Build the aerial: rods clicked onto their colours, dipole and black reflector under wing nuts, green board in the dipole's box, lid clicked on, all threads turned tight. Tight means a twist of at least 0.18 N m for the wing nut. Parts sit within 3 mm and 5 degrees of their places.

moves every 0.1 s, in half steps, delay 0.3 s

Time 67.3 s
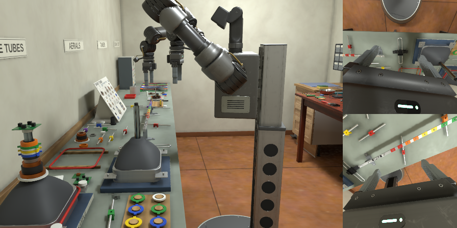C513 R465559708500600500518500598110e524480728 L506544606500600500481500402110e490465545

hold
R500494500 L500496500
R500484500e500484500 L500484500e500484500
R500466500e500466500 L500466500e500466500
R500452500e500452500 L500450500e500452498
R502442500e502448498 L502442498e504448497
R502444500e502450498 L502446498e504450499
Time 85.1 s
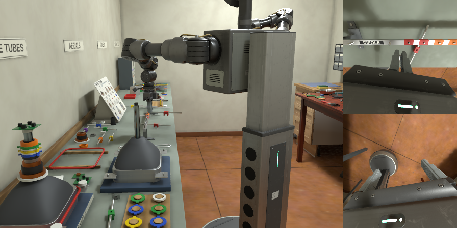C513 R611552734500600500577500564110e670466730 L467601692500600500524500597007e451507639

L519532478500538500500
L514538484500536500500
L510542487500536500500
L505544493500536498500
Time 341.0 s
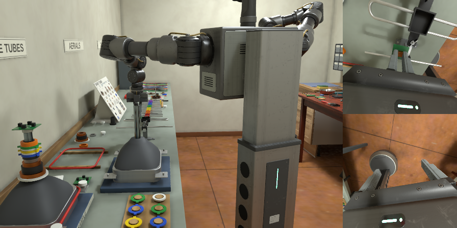C513 R629552684500600500588500547110e685465669 L455596654500600499600500502013e435504602

L515506538
L506514519
L499518506
L500512500
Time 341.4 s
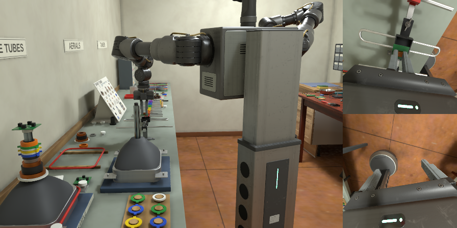C513 R629552684500600500588500547110e685465669 L461596670500600500600500502013e445505615

L500506498
L500502498
hold
hold
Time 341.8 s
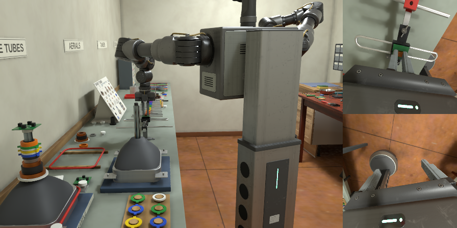C513 R629552684500600500588500547110e685465669 L462599672500600500600500502013e447507618

hold
hold
L500500500
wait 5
L498500498503500504500
L496502497511500511500
L497504496518500518500
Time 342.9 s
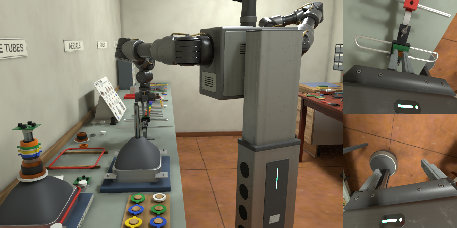C513 R629552684500600500588500547110e685465669 L462599672500600500600500502013e447507618

L500504498519500521500
L500504498516500516500
L502506500
L502508498
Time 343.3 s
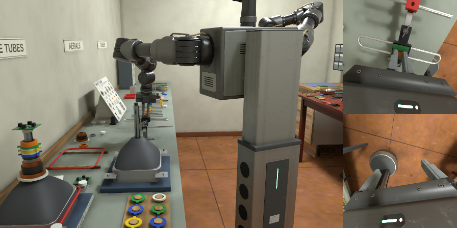C513 R629552684500600500588500547110e685465669 L462600672491599509600509502013e445507616

L504504497
L505502495
L503500496498500498500
L500504498495500493500
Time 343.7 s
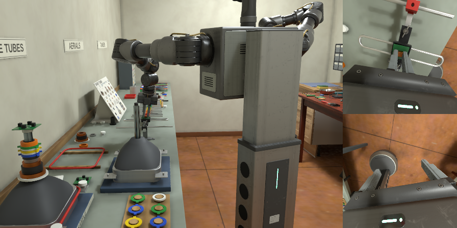C513 R629552684500600500588500547110e685465669 L462601671486598514599514503013e444508614

L500508498488500486500
L500510498486500484500
L500512498486500486500
L498512500487500488500
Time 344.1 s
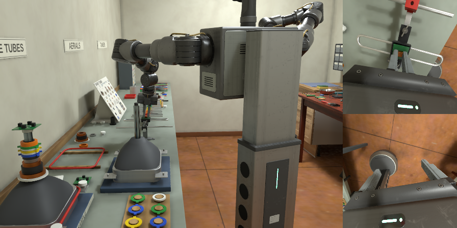C513 R629552684500600500588500547110e685465669 L463601671489599512599511503013e444508614

L498512500491500491500
L498510500495500493500
L500510500496500497500
L498508500
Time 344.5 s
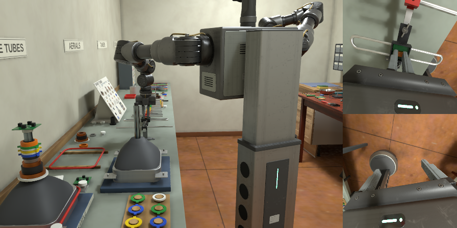C513 R629552684500600500588500547110e685465669 L462604671498600502600501502013e446510617

hold
hold
hold
L500500500
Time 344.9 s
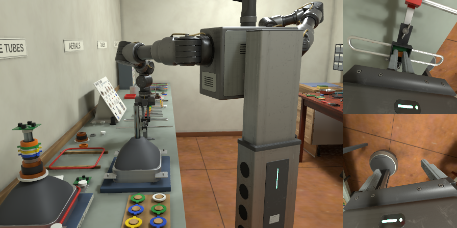C513 R629552684500600500588500547110e685465669 L462605671500600500600500502013e448511618

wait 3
L500502500500500500510
L498502500500500500507
hold
L500500502
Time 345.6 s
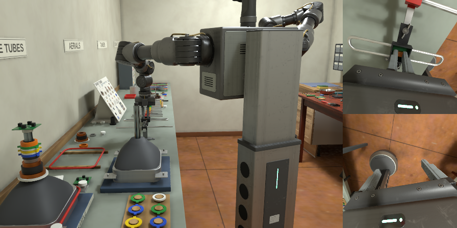C513 R629552684500600500588500547110e685465669 L462605671500600500600500502013e448511618

L500494500
L501474496
L494456485
L476456454502498500500e458460454
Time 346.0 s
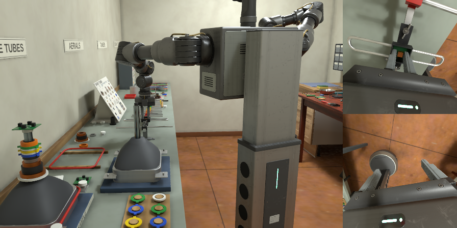C513 R629552684500600500588500547110e685465669 L462605672500600500600500502020e448511618

L458470418500496500536e441462428
L447486396500494500500e435476411
L446496392e434488401
L446500392498496498500e443494400
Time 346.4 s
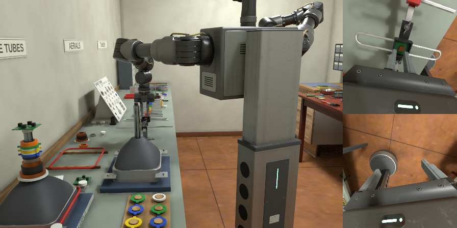C513 R629552685500600500588500547110e685465669 L460599668500600500600500502020e444506614

L449500394498496498500
L449500396498496500500
L449500396500496500500
L447500396500496500500
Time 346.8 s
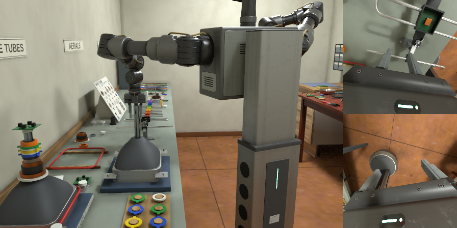C513 R629552684500600500588500547110e685465669 L449597647500600501600500505050e431503594

L447500394500494500500
L447500394
L447500394498496500500
L449500396498496500500
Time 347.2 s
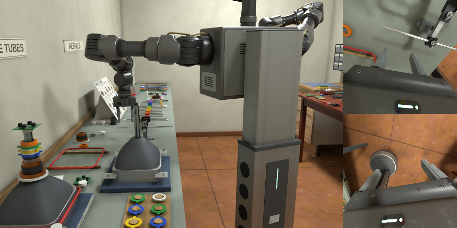C513 R629552684500600500588500547110e685465669 L439597626500600501600499508056e423503572

L447500394498494500500
L447500394
L447500396500496500500
L449500396500496502500
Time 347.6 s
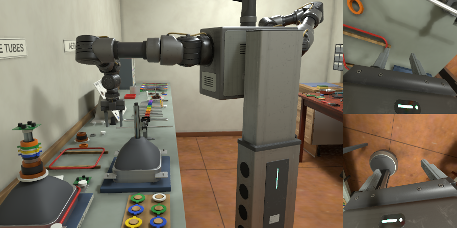C513 R629552684500600500588500547110e685465669 L428597604501600500599499512056e420505549

L447500396500494502500
L449500396
L449500396500496500500
L449500394498496500500e532502430
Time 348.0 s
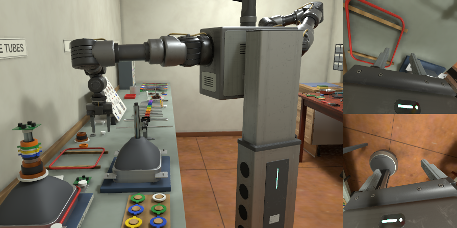C513 R629552684500600500588500547110e685465669 L419597586501600500599499514056e424508526

L447500394498494500500e528486439
L447500396e525472451
Re500502500 L447498396500496502500e523464461
L447500398500496502500e520468470
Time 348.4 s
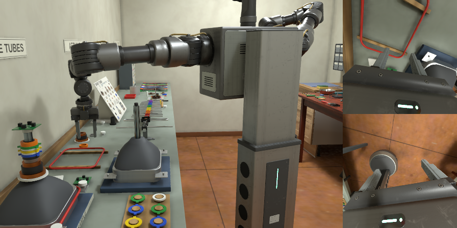C513 R629552684500600500588500547110e685465669 L407597562501600500598499518056e430511509

L447508396500496502500
L450526403500496500500
L457544412500494500500
L473556444
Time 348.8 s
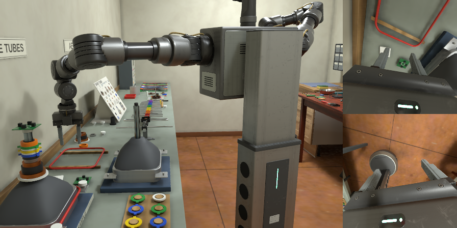C513 R629552684500600500588500547110e685465669 L396597541501600500598499521056e435504501

L486556472
L497544494
L500528498
L502514500500498502500
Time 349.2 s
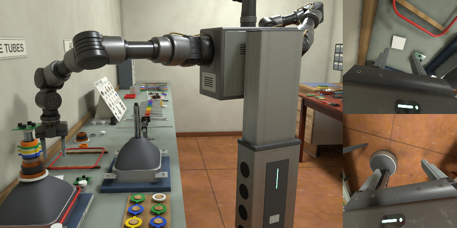C513 R629552684500600500588500547110e685465669 L387605523501600500597499524056e435504500

L500506500
hold
hold
hold
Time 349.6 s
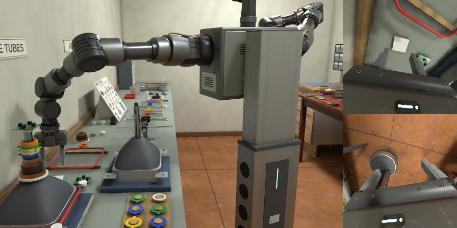C513 R629552684500600500588500547110e685465669 L387611522501600500597499524056e434506503

L502512502
L502528502500502500500
L499548504
L500556502
L500550500
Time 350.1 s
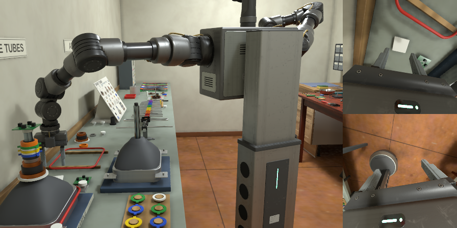C513 R629552684500600500588500547110e685465669 L387613523500600500597500525056e434506503

L500534500
L500522500
L502514500
hold
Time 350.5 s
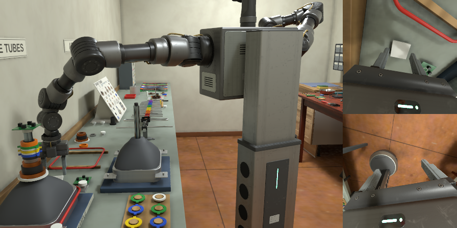C513 R629552684500600500588500547110e685465669 L387623523500600500597500524056e430509509

hold
hold
L500500500500500500460
L500500500500500500460
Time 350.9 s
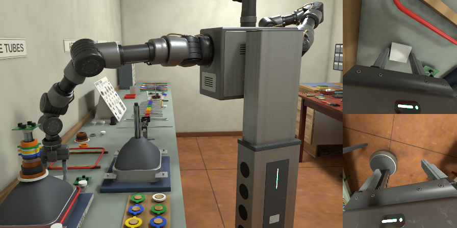C513 R629552684500600500588500547110e685465669 L387626523500600500597500524056e429510511

L500500500500500500460
L500498500500500500490
L500486500500500500490
L500462500500500500490
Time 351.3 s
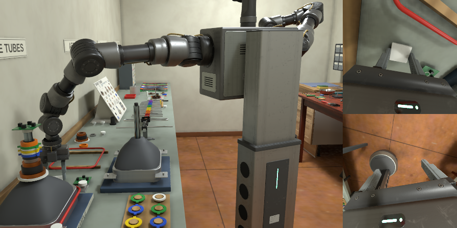C513 R629552684500600500588500547110e685465669 L387626523500600500597500524049e429510511

L502432502
L505404507500502500500
L513392522
L523396541500504500500
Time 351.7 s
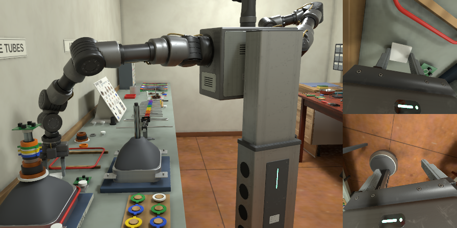C513 R629552684500600500588500547110e685465669 L387621523500600500597500524049e430509509

L534416567498504498500
L543448586498504498500e498500502
L549476601500504498500e487510520
L552492610500504500500e480514532
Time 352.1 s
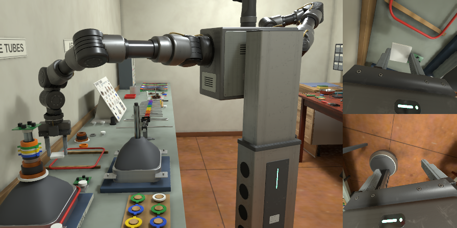C513 R629552684500600500588500547110e685465669 L390600529499600500598501522049e436503500

L554498608500506498500e474514543
L554500608e471518551
L552500608500504500500
L554502608500504500500
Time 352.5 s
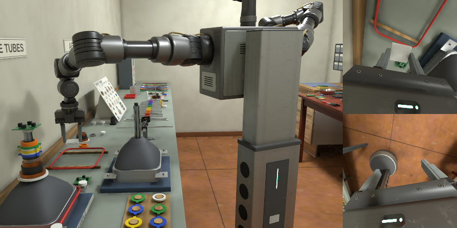C513 R629552684500600500588500547110e685465669 L400596549500600499598501519049e434503503

L555500606500504500500
L553500604500504498500
L553500606500504498500
L553500606500506500500
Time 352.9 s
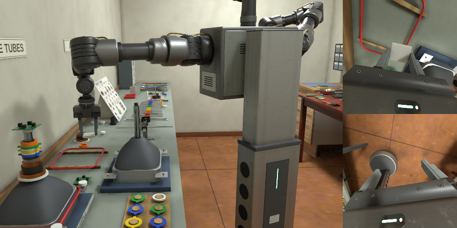C513 R629552684500600500588500547110e685465669 L411596571500600500599500516049e428507514

L553500606502506500500
L555500606
Re500502500 L555500606500504498500e491500612
L554500608500504500500e496484621
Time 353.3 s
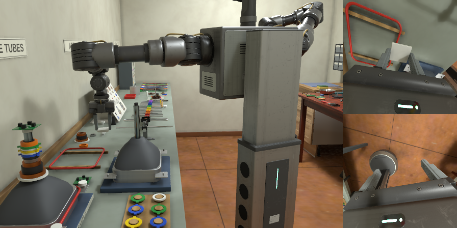C513 R629552684500600500588500547110e685465669 L420596589500600499599500513049e422510532

L553498606500504500500e502468621
L555500604500504500500e512464621
Re500498500 L553498606502506500500e522460622
L551498606e531466617
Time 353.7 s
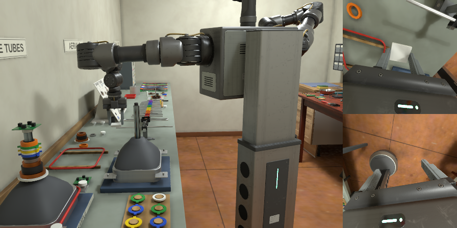C513 R629552684500600500588500547110e685465669 L433596614500600500600500510049e420511555

L553500606500504500500e535480614
L553500606500504500500
L555500606500506500500
L555500606
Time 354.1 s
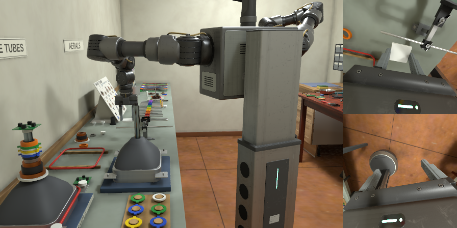C513 R629552684500600500588500547110e685465669 L443596635500600500600500507049e425504579

L551500600502504500500
L543500586502504500500
L535500571
L527498554
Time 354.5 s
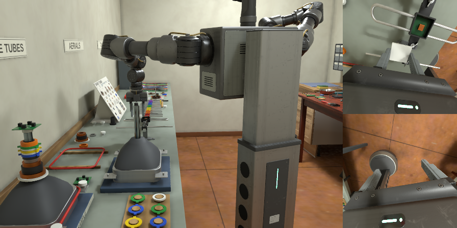C513 R629552684500600500588500547110e685465669 L454596656500600499600500504049e435503601

L519502539502502500500
L511510522
L505514509
L500512502
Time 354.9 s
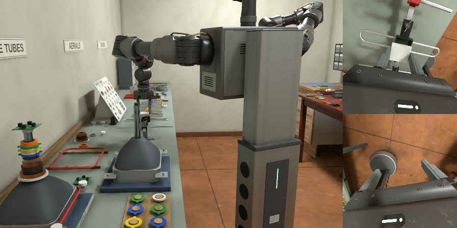C513 R629552684500600500588500547110e685465669 L461596670500600500600500502049e445504615

L498506500
hold
hold
hold
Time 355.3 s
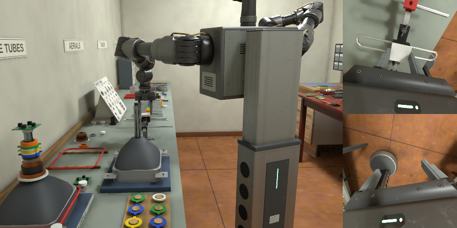C513 R629552684500600500588500547110e685465669 L462598672500600500600500501049e447506618

hold
L500500500
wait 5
L500504498
L501508496498498500500
L501512496
L500512498
L500514498
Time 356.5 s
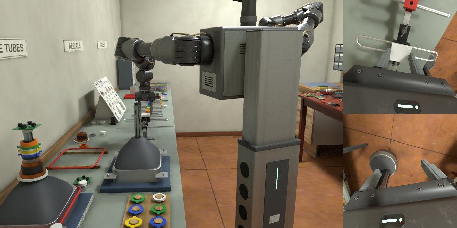C513 R629552684500600500588500547110e685465669 L462598672500600500600500501049e447506618

L500514500
L500514500
L500514500
L500520500
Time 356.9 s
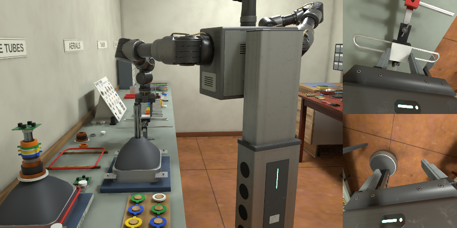C513 R629552684500600500588500547110e685465669 L462601671500600499600500502049e447508618

L500524500
L500524498
hold
hold
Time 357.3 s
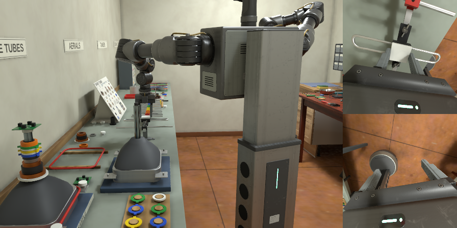C513 R629552684500600500588500547110e685465669 L462602672500600500600500502049e448508618

L500514498
L500506498
L500500498
L500498498
L500496500500500500500
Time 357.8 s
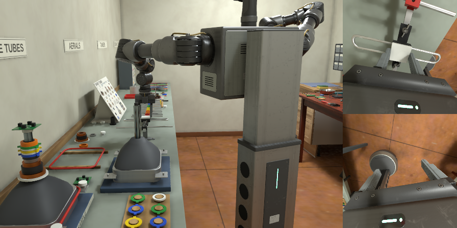C513 R629552684500600500588500547110e685465669 L462602672500600500600500502049e448509618

hold
hold
L500496500500500500510
hold
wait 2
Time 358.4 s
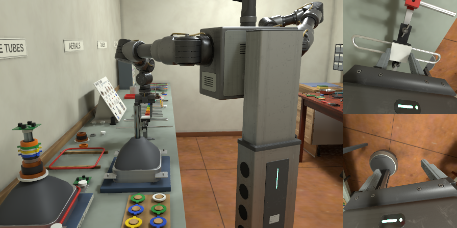C513 R629552684500600500588500547110e685465669 L462602672500600500600500502049e447508618

L500488498
L500464500
L506440489e491446489
L519424464e481426473
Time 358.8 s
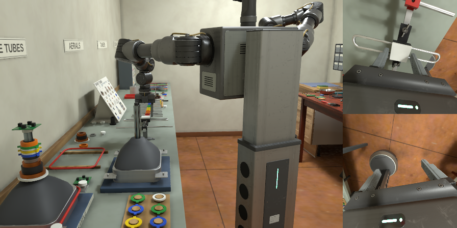C513 R629552684500600500588500547110e685465669 L462601672500600500600500502059e447508618

L531426435500500500531e471428458
L538444414e468438449
L538464410
L533480420
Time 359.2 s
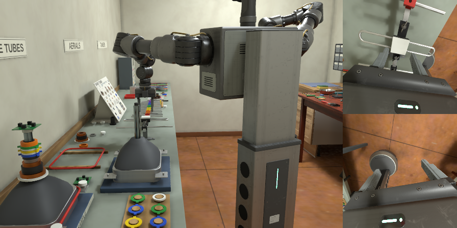C513 R629552685500600500588500547110e685465669 L464591669500600500600500502059e445499615

L526488441
L520494458
L511496475
hold
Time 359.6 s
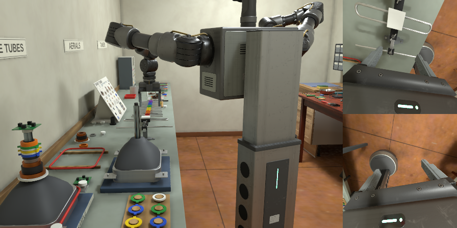C513 R629552684500600500588500547110e685465669 L471582652500600501600500502090e439490606

hold
L500500500
hold
hold
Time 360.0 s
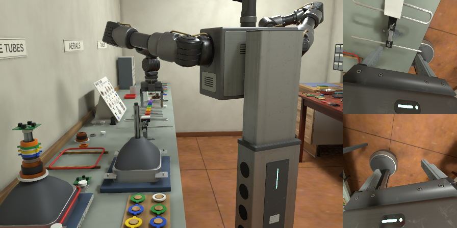C513 R629552684500600500588500547110e685465669 L473581646500600500600500502090e437489603

hold
hold
hold
hold
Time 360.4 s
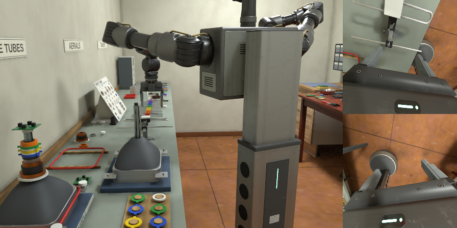C513 R629552684500600500588500547110e685465669 L473581646500600500600500502090e437489603

hold
hold
hold
hold
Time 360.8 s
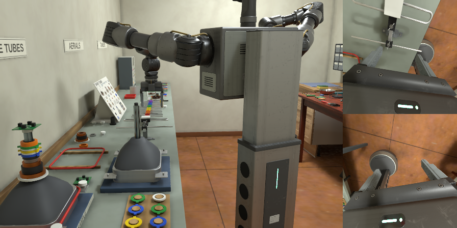C513 R629552684500600500588500547110e685465669 L473581646500600500600500502090e437489603

done
